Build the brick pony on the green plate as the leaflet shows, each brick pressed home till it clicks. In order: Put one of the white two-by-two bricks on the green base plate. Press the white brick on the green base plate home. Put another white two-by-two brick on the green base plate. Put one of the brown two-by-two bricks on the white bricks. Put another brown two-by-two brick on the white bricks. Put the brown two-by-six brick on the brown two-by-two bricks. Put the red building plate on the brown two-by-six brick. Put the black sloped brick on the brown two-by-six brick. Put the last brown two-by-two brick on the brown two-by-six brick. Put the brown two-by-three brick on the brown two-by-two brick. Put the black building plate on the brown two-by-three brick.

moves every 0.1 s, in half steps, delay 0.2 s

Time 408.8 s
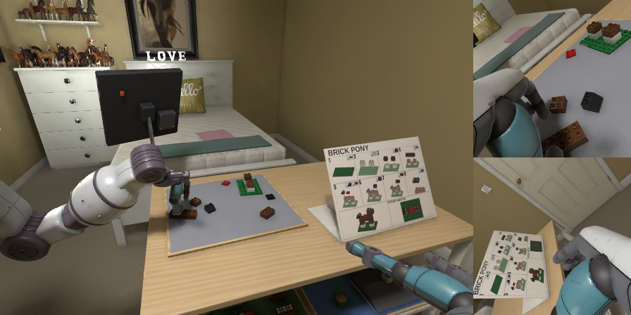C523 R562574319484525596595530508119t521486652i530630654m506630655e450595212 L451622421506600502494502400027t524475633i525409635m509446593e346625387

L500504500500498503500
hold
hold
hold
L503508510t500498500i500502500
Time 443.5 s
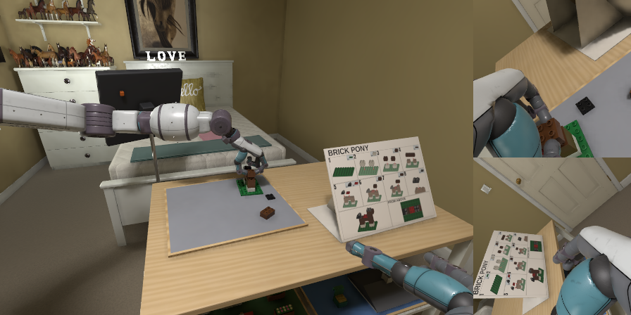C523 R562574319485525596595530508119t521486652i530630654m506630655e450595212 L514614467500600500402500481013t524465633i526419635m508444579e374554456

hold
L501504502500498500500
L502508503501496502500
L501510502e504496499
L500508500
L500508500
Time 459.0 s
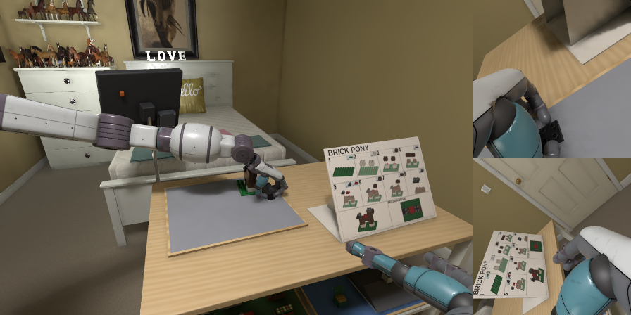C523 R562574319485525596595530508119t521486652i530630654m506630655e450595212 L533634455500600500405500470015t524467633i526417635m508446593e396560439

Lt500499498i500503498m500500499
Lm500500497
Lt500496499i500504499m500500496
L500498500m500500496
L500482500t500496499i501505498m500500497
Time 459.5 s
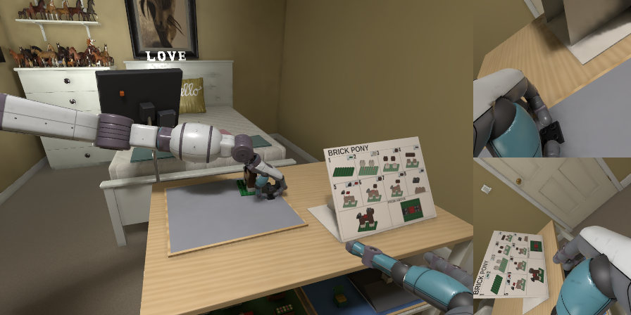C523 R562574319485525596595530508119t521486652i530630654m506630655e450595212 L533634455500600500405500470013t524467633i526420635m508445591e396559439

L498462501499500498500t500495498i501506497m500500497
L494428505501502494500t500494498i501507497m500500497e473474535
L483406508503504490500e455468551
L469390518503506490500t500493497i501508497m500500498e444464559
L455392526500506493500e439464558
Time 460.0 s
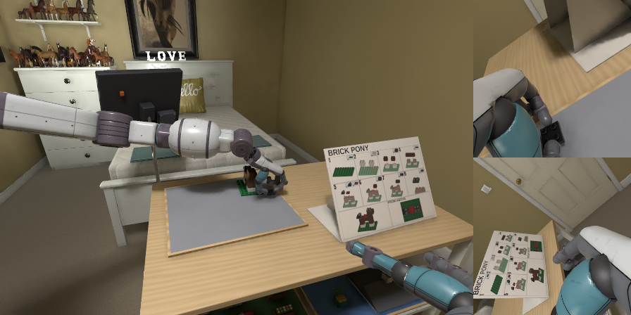C523 R562574319485525596595530508119t521486652i530630654m506630655e450595212 L533626455502600501405502470013t524466634i526420635m509445586e393557442

L440406537498508497500t501492497i502509497m500500498
L432428543494508502500
L437470542492508509500t501490496i502510496m500499497
L451506534490506513500
L471528521491504512500
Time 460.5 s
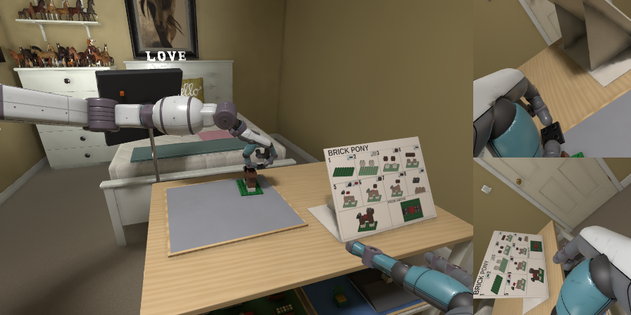C523 R562574319485525596595530508119t521486652i530630654m506630655e450595212 L521601463507600501403508475013t524466634i527421636m509445583e377548457

L492526509t501489495i501511495m500500498
L498518501
hold
hold
L500498500
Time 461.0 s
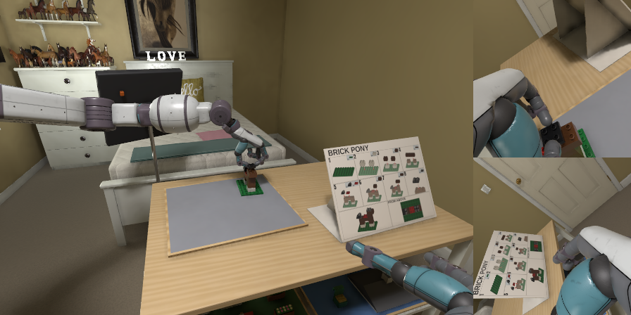C523 R562574319485525596595530508119t521486652i530630654m506630655e450595212 L514605467501600496402500478013t524466634i526421636m509444580e374549458

hold
hold
L503502500500502503500
L504506499
L504508499
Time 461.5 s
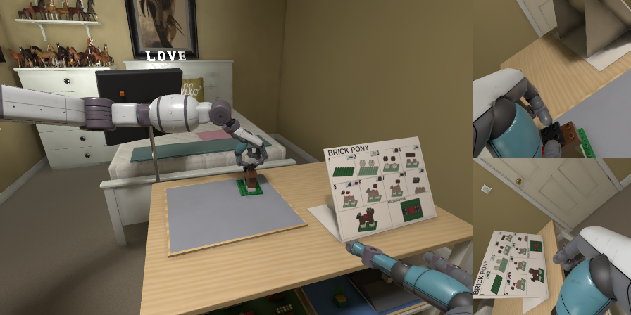C523 R562574319485525596595530508119t521486652i530630654m506630655e450595212 L514605468501600496402500478013t524466634i526421636m509445579e374549458

L501512502
L501510502
L500508500
L499508498
L500510500
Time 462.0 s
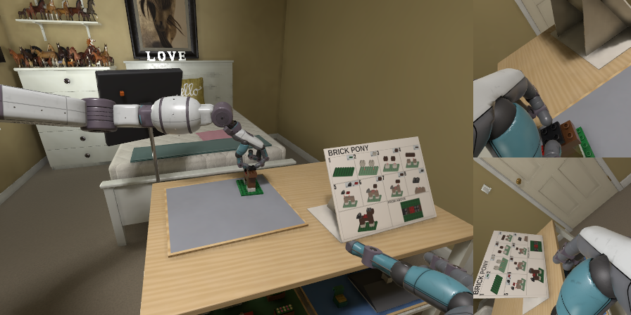C523 R562574319485525596595530508119t521486652i530630654m506630655e450595212 L515607468500600496402499479013t524466634i526421636m509445579e375550457

L500512500e501498502
L500516500
hold
hold
hold
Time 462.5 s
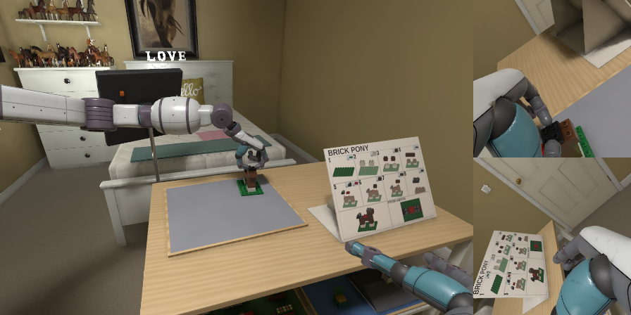C523 R562574319485525596595530508119t521486652i530630654m506630655e450595212 L515608468500600496402499479013t524466634i526420636m509445579e375549457

L500514500
L500518500
L500520500
L500520500
L500516500
L501512502
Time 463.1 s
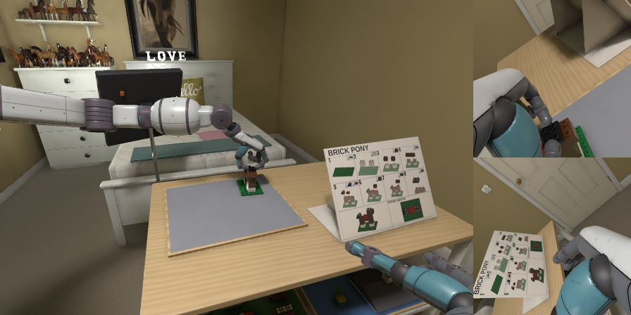C523 R562573319485525596595530508119t521486652i530630654m506630655e450595212 L514608467500600496402499479013t524466633i526420636m509445579e375550457

L501508502
L500506500
hold
hold
hold
L500504500t500495498i501506498
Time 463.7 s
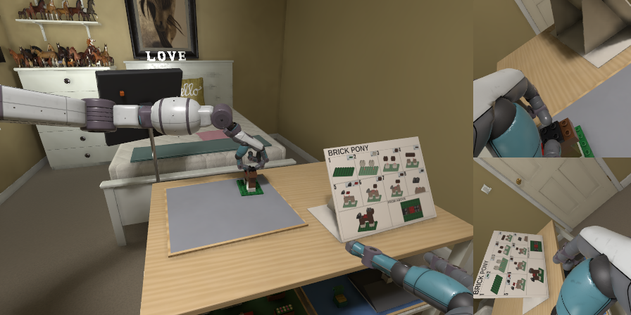C523 R562573319485525596595530508119t521486652i530630654m506630655e450595212 L515608467500600496402499479013t524466633i526420636m509445579e375550457

L500500500t500501500i500501500
Li500499500
L500498500t500501500
L500496500t500501500i500498500
L500492500t500502500i500498500
L500488500t500505500i499494500m500501506
L500482500t500508500i499491499m500500507
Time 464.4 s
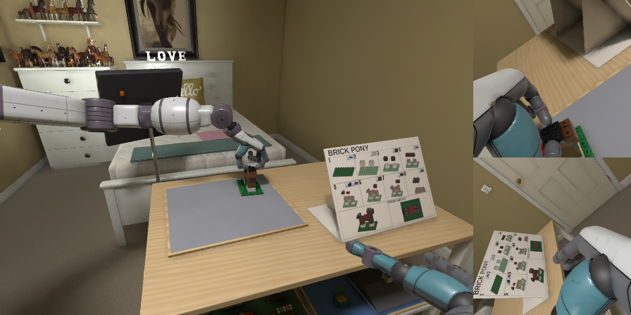C523 R562573319485525596595530508119t521486652i530630654m506630655e450595212 L515608467500600496402499479015t524467633i526419636m509445579e375550457

L500472500m500500507
L494462499502502499500t500503500m500500507
L469454488509500486500i500498500m500501506
L441450474518500471500
L413456463526500461500m500500502e355522543
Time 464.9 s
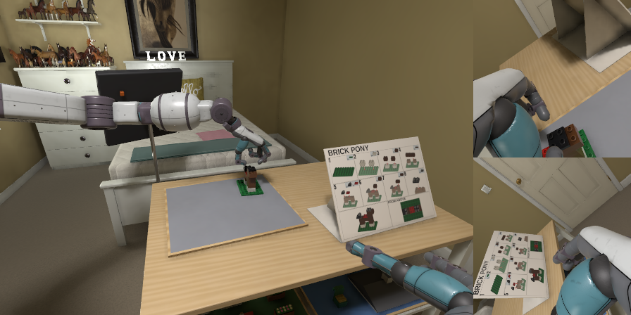C523 R562573319485525596595530508119t521486652i530630654m506630655e450595212 L514602467500600496402499480027t524475633i525410635m509445588e375547459

L401460457527500460500m500500501
L394468452520500470500
L399476451511500484500
L412482458
L425492466503500500500e433492507
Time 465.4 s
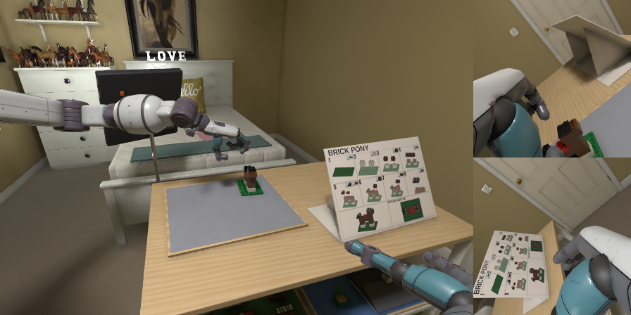C523 R562573319485525596595530508119t521486652i530630654m506630655e450595212 L494590459529594516407531482027t524475633i525409635m509446592e341553467

L446502478
L468510487
L485512494
L496504498
hold
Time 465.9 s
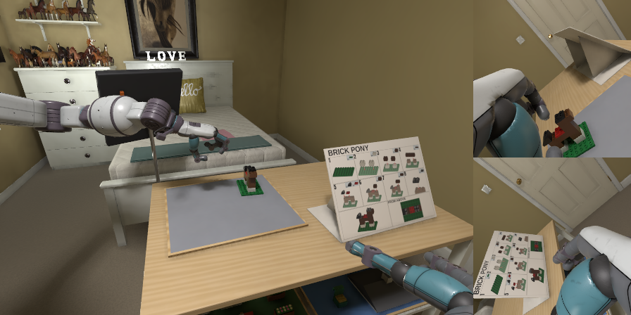C523 R562573319485525596595530508119t521486652i530630654m506630655e450595212 L477588452531593519408535483027t524475633i525409635m509446592e325554468

hold
hold
hold
hold
hold
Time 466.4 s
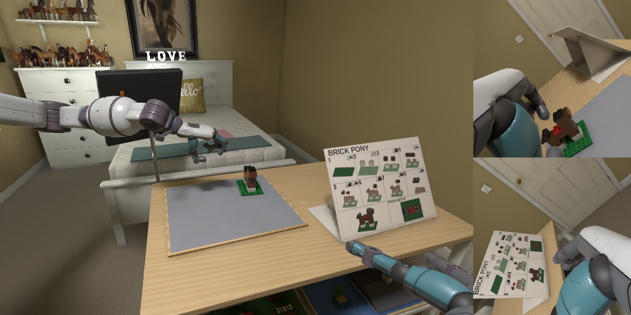C523 R562574319485525596595530508119t521486652i530630654m506630655e450595212 L477588451531593519408534483027t524475633i525409635m509446592e325554468

hold
hold
hold
hold
hold
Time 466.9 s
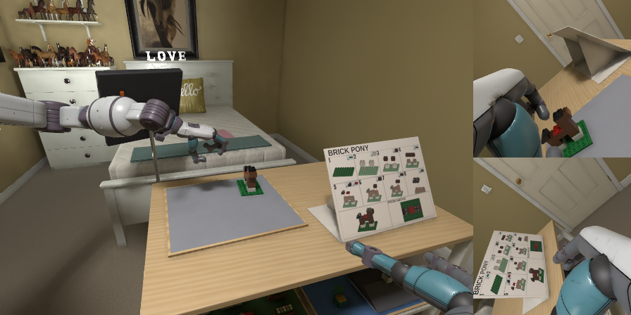C523 R562574319485525596595530508119t521486652i530630654m506630655e450595212 L477588451531593519408534483027t524475633i525409635m509446592e325553468

done
